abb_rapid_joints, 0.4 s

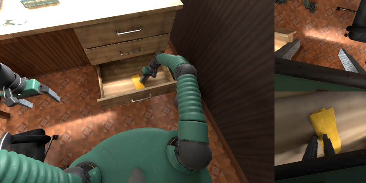R joints 23 85 28 52 -6 53 -15, 612 -192 479, 0 42 -91, -1 91 42, 17. L joints 19 10 -4 107 1 63 -23, 412 341 825, 0 0 -100, 0 100 0, 110. Torso joints 396. Base. Head -14 63. Camera 95 -16 1363, 44 -11 -89, -25 -97 0
T_ROB_R: MoveAbsJ [23.0,84.6,27.9,51.9,-5.7,52.7,-15.1], vmax, fine, tool0;
T_ROB_R: g_MoveTo 17.3;
T_ROB_L: MoveAbsJ [19.1,9.6,-3.6,107.4,0.7,63.0,-23.0], vmax, fine, tool0;
T_ROB_L: g_MoveTo 110.0;
Set_torso [395.9];
Set_base [0.0,0.0,0.0];
Set_head [-14.4,63.0];

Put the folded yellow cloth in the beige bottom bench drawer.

T_ROB_R: MoveAbsJ [23.4,83.2,27.7,52.7,-5.7,53.4,-14.9], vmax, fine, tool0;
T_ROB_R: g_MoveTo 25.1;
Set_base [0.1,0.0,0.0];
Set_head [-14.5,63.0];
